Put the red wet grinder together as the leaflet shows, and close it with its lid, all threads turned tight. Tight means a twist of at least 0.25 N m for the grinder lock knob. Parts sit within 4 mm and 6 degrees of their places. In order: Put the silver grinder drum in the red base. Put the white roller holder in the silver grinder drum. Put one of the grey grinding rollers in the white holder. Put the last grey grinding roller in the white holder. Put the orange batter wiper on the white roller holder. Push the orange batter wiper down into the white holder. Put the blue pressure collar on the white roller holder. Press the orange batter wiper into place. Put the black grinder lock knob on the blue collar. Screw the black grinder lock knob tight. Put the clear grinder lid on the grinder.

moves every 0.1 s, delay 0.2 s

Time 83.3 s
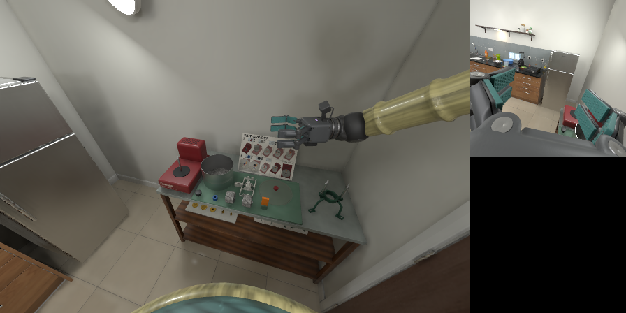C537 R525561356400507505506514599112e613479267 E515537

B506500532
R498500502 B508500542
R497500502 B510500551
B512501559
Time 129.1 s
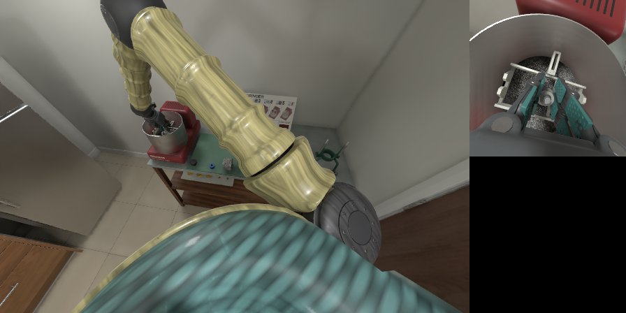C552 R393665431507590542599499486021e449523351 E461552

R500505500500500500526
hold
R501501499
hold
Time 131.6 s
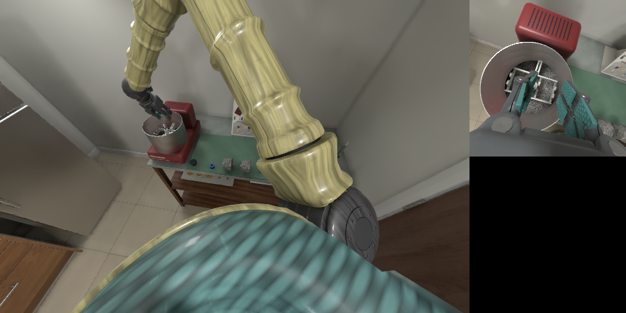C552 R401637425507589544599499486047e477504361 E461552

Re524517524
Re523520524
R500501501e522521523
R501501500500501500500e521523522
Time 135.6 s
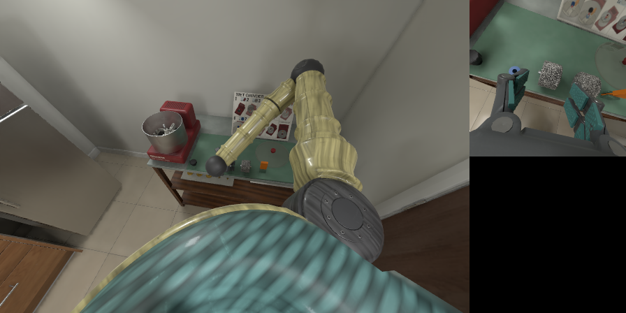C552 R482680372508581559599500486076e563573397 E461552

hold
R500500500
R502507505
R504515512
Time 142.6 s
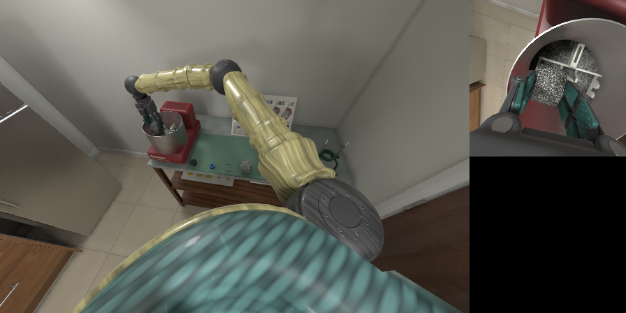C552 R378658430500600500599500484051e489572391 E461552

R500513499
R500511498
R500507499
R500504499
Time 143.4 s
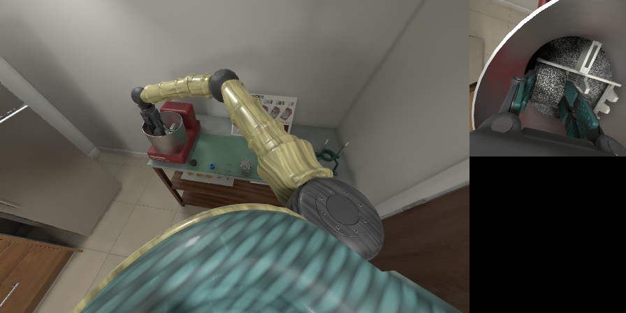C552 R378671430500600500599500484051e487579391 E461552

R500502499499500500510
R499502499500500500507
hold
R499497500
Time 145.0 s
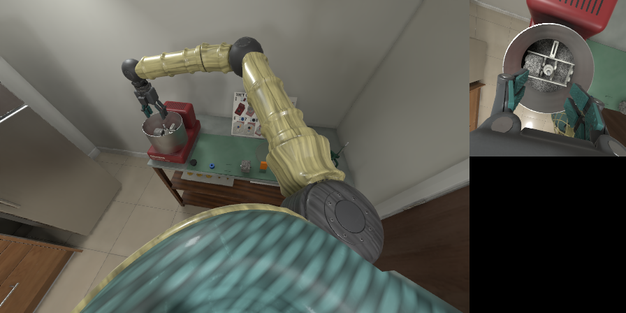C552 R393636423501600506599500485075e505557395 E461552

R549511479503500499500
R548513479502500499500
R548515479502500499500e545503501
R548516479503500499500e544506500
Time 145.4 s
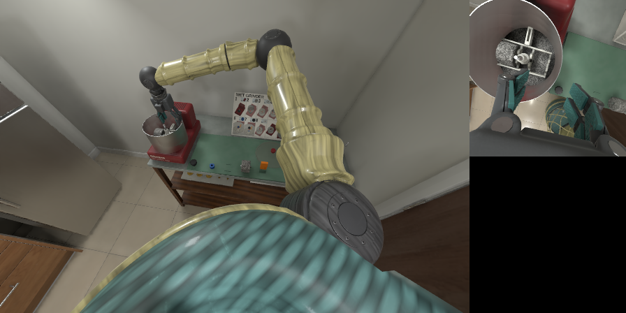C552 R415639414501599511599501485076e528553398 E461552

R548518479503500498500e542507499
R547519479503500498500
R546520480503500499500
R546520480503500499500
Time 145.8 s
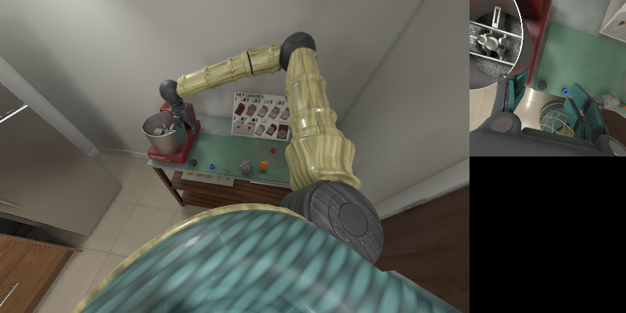C552 R436646405502599516599500485076e547554397 E461552

R546519480502500499500
R546520480502500499500
R546521480503500499500
R545521480503500498500e538516490
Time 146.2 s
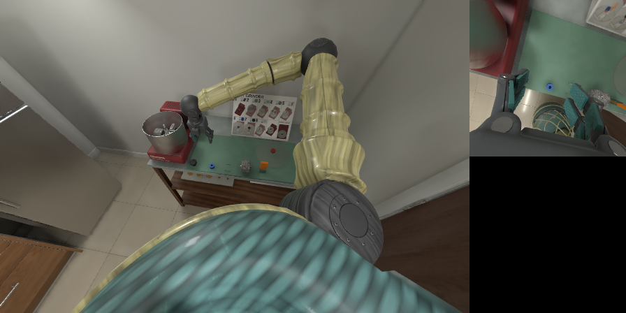C552 R459656395503598521599501485075e570559394 E461552

R545521480503499498500
R545522481503500499500
R545522481504500499500
R545523480503500499500
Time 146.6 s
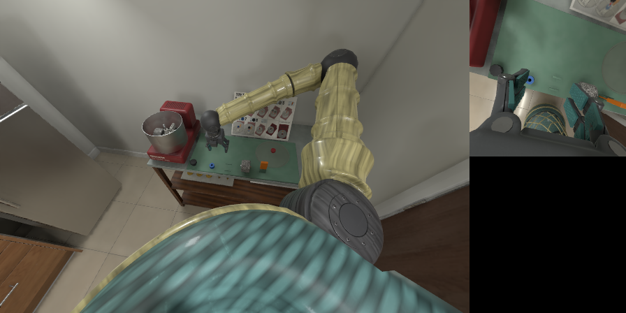C552 R479665387503596526599500486076e588565388 E461552

R545523480503500499500
R544522481503500499500
R539520483503500499500
R532517485503500499500
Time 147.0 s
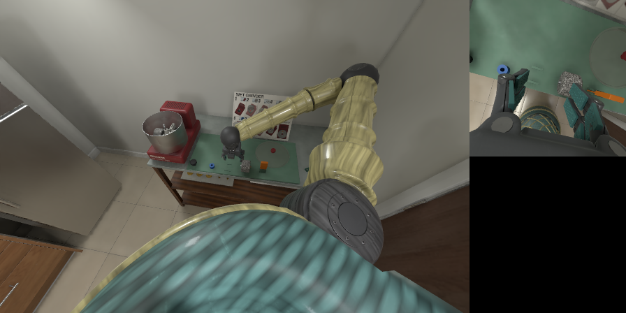C552 R496674379504595530599500486076e601571382 E461552

R522512489
R514507493501500499500
R508504496
R505503497
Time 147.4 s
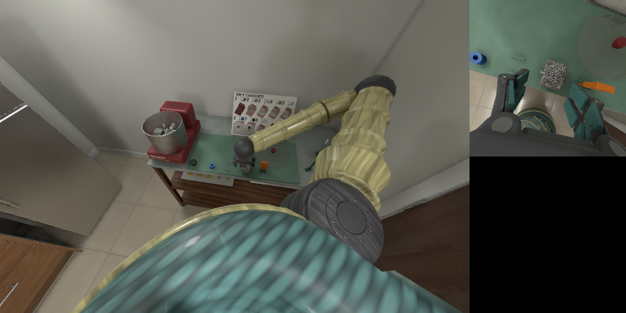C552 R509681373505594534599500486076e615577373 E461552

R503501499
hold
hold
hold
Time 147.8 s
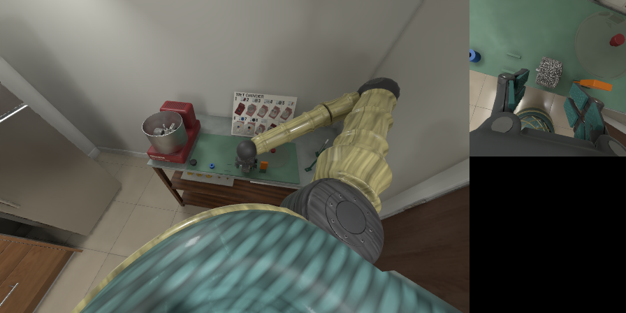C552 R511681373505594534599500486076e616578372 E461552

hold
hold
R499500499
hold
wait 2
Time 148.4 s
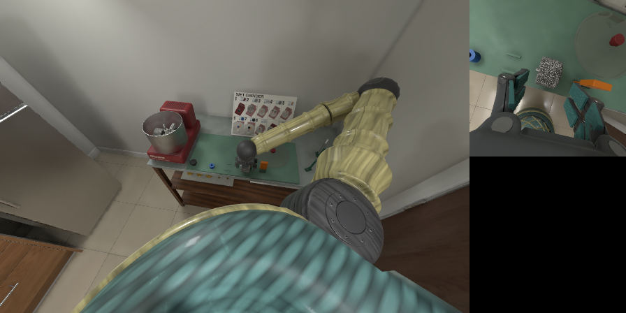C552 R511681373505594534599500486076e616578372 E461552

R500508505
R500516510
R500519512500501500500
R501518511
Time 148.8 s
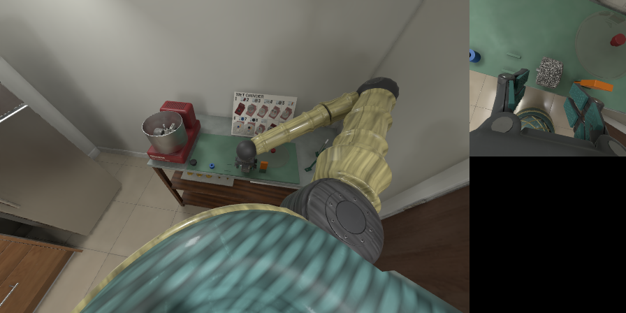C552 R511684374505594534599500486076e614578373 E461552

R501515509
R501510505
R500506503
R500504502500500500460
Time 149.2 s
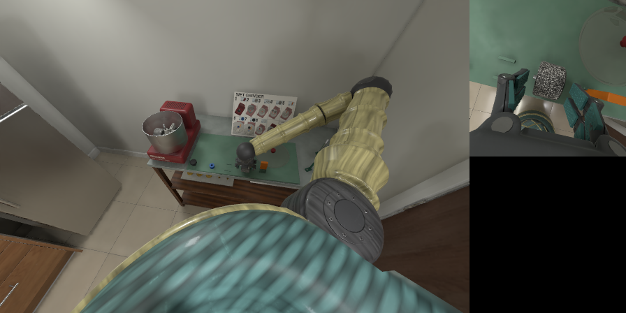C552 R511691378505594534599500485076e612578375 E461552

R500502501500500500460
R500501500500500500460
R500500499500500500460
R499500500501500500490
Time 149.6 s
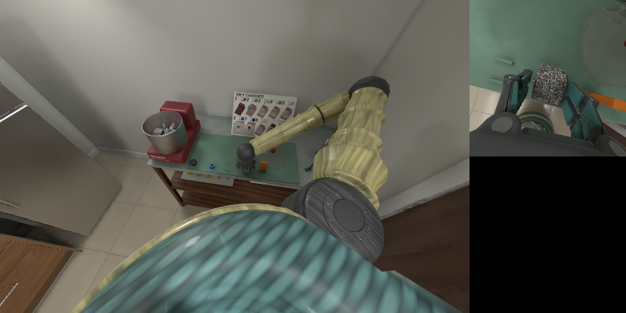C552 R512693380505594534599500485055e611578375 E461552

R499500500501500500490
R499500500500500500490
hold
hold
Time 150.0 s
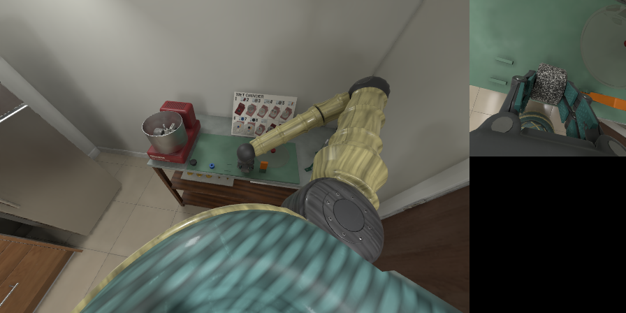C552 R512693379505594534599500485051e611578376 E461552

R495488502
R489475504499500500500
R480463507498500500500
R472456509497500500500
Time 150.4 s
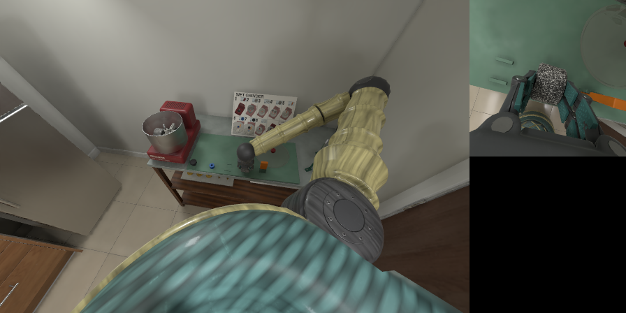C552 R511692380505594534599500485051e611578375 E461552

R467455512497500501500e484486510
R465457514497500501500e480485512
R464460514497500501500e476483514
R463460514497500501500
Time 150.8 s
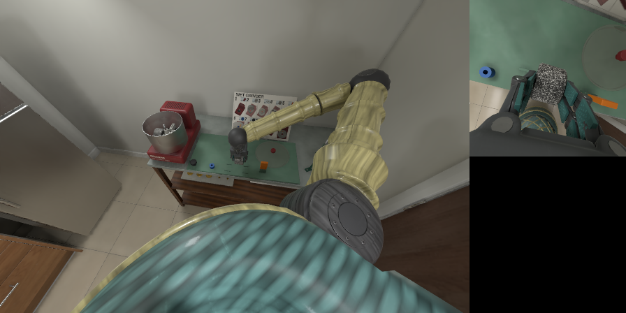C552 R500676384505596529599499485051e608573378 E461552

R461461515497500501500
R460463515497500501500
R459465515498500501500
R459467516498500501500
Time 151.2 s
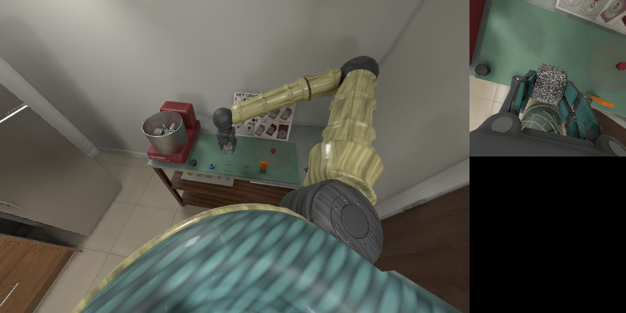C552 R485659391504597523599500485051e596565384 E461552

R459469516497500500500
R458470516497500501500e463484510
R456471517497500501500e462489510
R455472517497500501500e461488509
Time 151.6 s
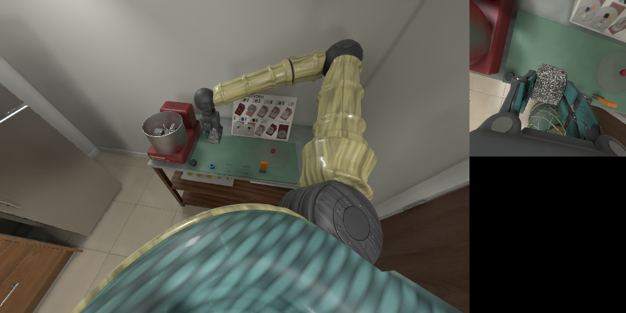C552 R464644399504598517599499484051e576554391 E461552

R455475517497500501500
R455477517497500501500
R454478518497500501500
R453481518498500501500
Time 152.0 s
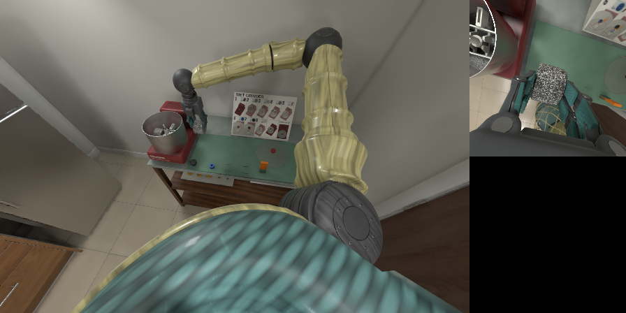C552 R447634406503599512599499484051e563550394 E461552

R452485519498500501500
R452488519497500501500e454502503
R453494519497500501500
R455501518498500501500
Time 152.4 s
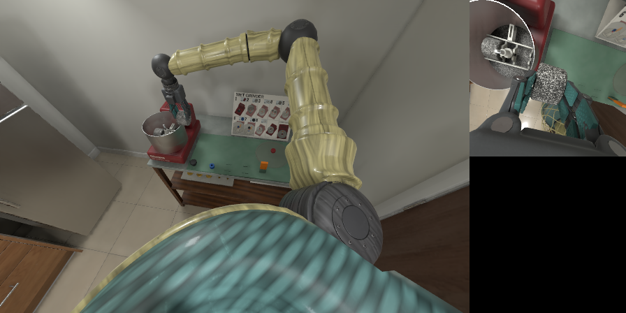C552 R426627415502600506599499484051e542546396 E461552

R463510514498500501500
R474519509498500501500
R487531506
R496538503
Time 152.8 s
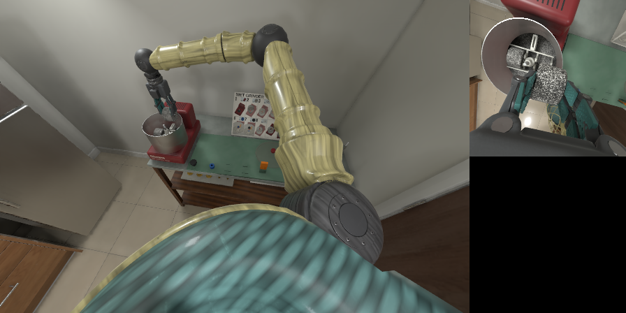C552 R407628423501600501599499484051e523550396 E461552

R501538501
R501532499
R501522498
R501512498
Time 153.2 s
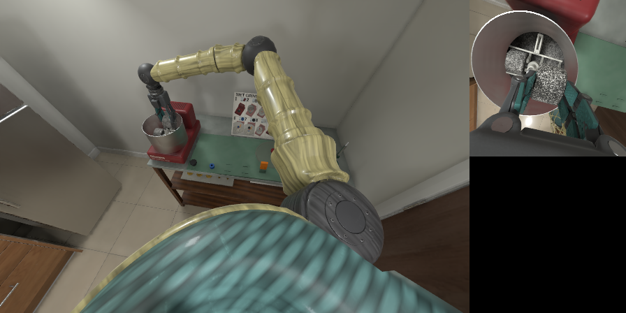C552 R403644424500600500599500484051e517558397 E461552

R500506499
R500503500
R500500500
R500498499
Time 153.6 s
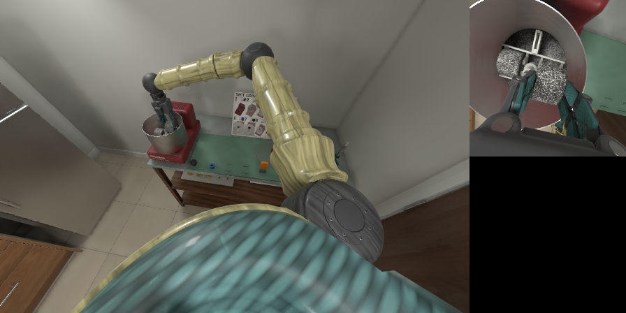C552 R403652424500600500599500484051e515561398 E461552

hold
hold
hold
hold
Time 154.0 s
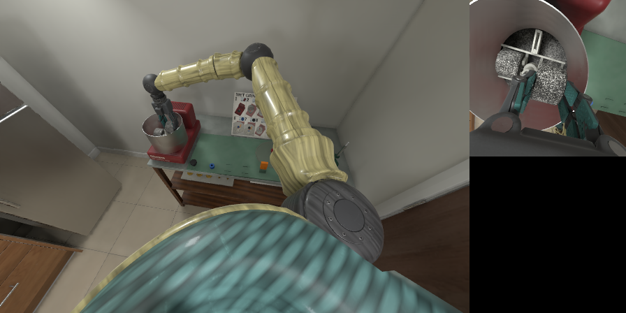C552 R403653424500600500599500484051e515562398 E461552

R501497499
hold
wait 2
R501506499500501500500
R502516498e501513502
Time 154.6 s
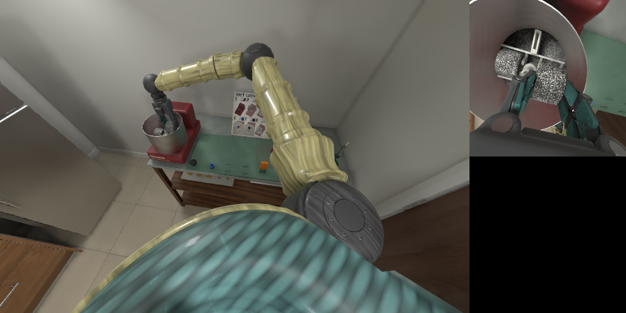C552 R403653424500600500599500484051e516561398 E461552

R502523498e500517502
R502524499500500501500e500512501
R501521499
R501515499
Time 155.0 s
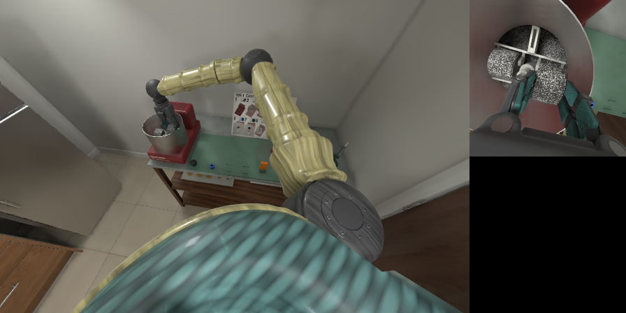C552 R404661424500600500599500484051e516568398 E461552

R500511499
R500509499
R500507499
R500503499
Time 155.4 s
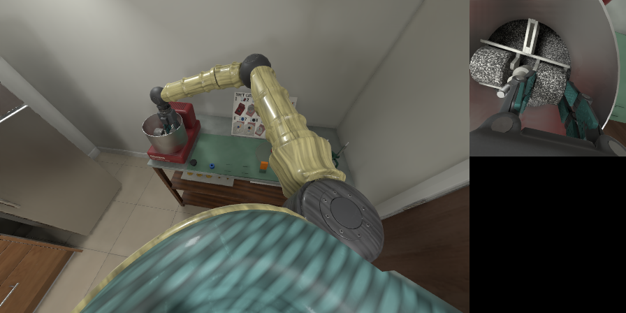C552 R404669424500600500599500484051e515570398 E461552

R500500499
hold
hold
Re498497500
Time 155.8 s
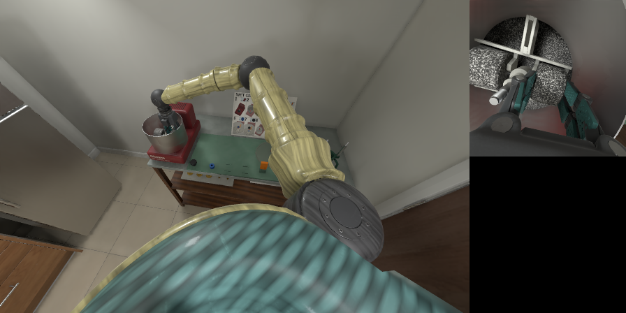C552 R404670424500600500599500484051e514571398 E461552

Re495485498
Re489478497
Re487476496
Re487474494
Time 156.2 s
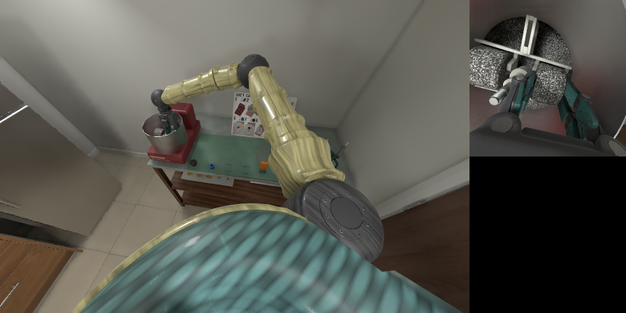C552 R404671424500600500599500483051e513568398 E461552

R499499499e485475493
Re487480494
hold
hold
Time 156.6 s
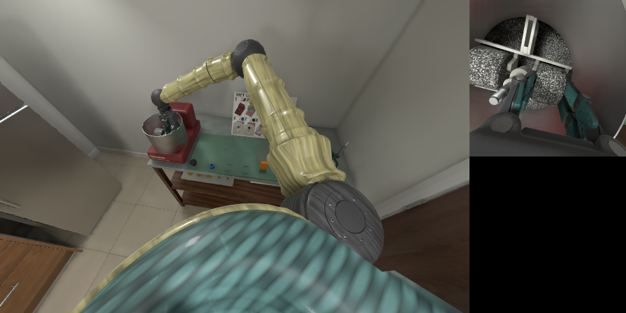C552 R404670425500600500599500483051e507557396 E461552

hold
Re495494498
Re488484494
R499499498e482478491
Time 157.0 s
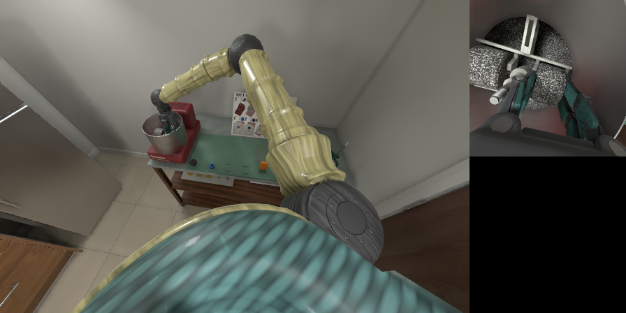C552 R404671424500600500599500483051e505555395 E461552

Re480476489
Re478475487
Re478478487
Re478479486
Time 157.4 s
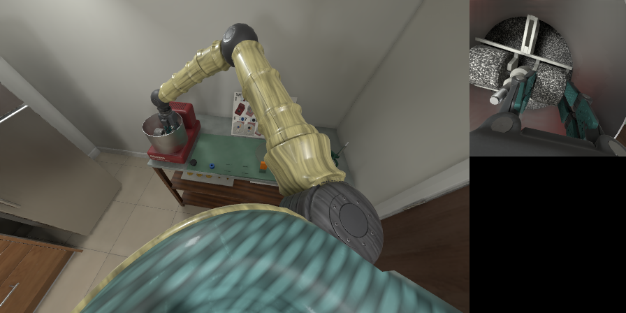C552 R404671424500600500599500483051e497544390 E461552

R499499499e479483487
Re487491492
R499498499
hold
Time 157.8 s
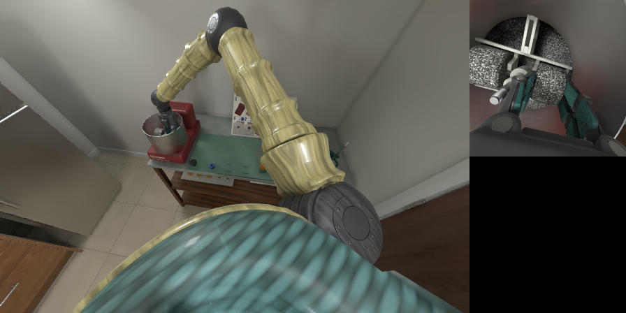C552 R404671425500600500599500483051e489537385 E461552

hold
R499500499500499500510
R500499499500500500507
R500499499500500500500
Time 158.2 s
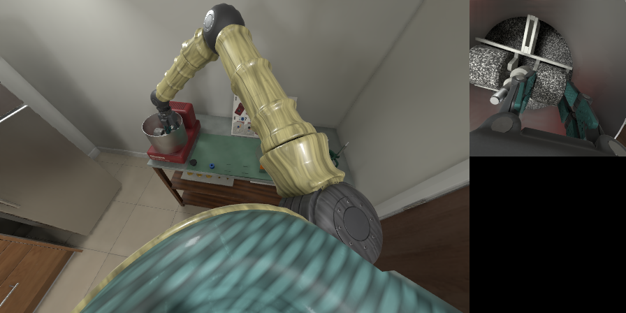C552 R404670424500600500599500483051e489537385 E461552

R500496499
R500486499
R500473499
R501460499
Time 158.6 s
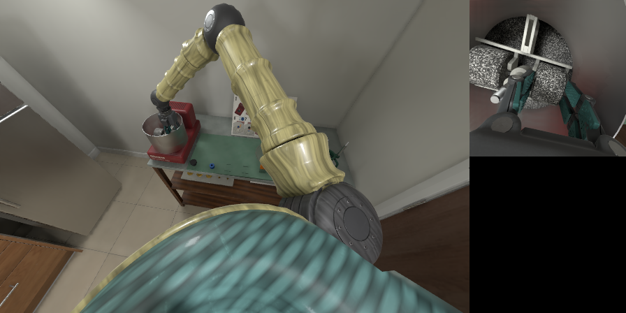C552 R405670424500600500599500483058e489536385 E461552

R502453499500499500500
R504455498500497500500e514472493
R507463497500496500500
R516472494500492499500
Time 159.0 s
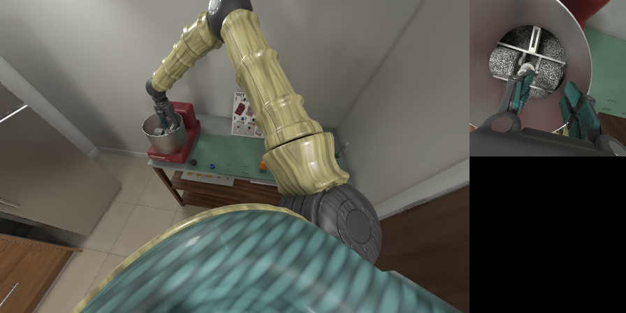C552 R405654424500600500599500484059e494527383 E461552

R528480491500489499500
R540488488499487500500
R548495485499485500483
R550502483500484499500
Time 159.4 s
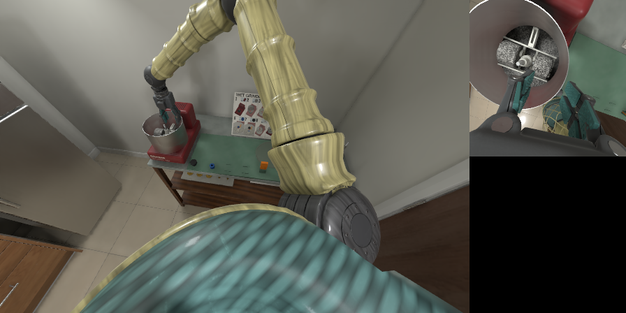C552 R415641421500600501600500498059e510515382 E461552

R549506482500484499500
R549508482499484499500
R549509483499484499500e542496500
R550511484500484499500
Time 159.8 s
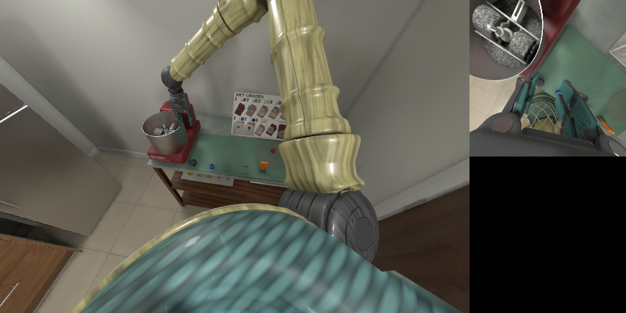C552 R433641414500600501598500519042e524511382 E461552

R549512484500484499500
R548513483500485499500
R548514483500485499500
R548514484500484499500
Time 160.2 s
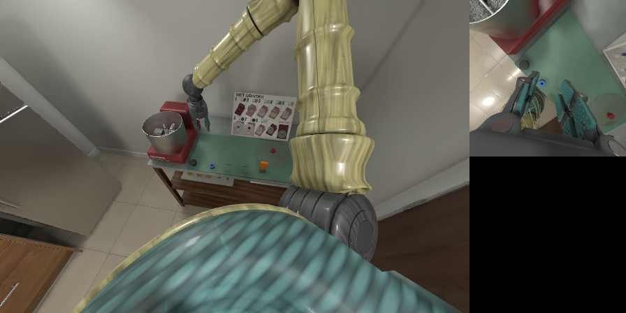C552 R455646407500600500590500543042e544510381 E461552

R548514484499484499500
R548515483499485499500
R548516483500485499500
R547516484500484499500e540509491
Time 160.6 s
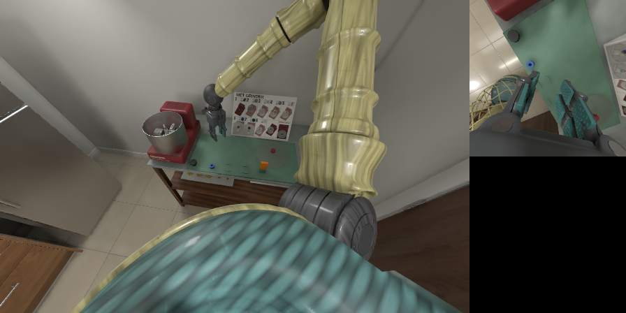C552 R477652400500600500578500563042e563513380 E461552

R547516484500484499500e540508489
R548516484500485499500e540509487
R548517484500485499500e539509486
R548517484500484499500e535507485
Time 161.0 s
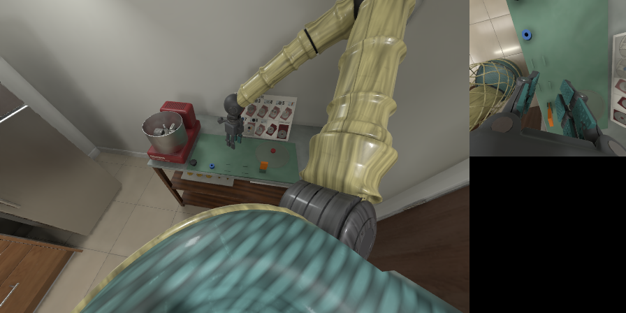C552 R500660391500600500558500582042e587519374 E461552

R547517484500484499500
R547518484500485499500e521496484
R546518484500485498500e495479490
R541515487500486498500e472467497
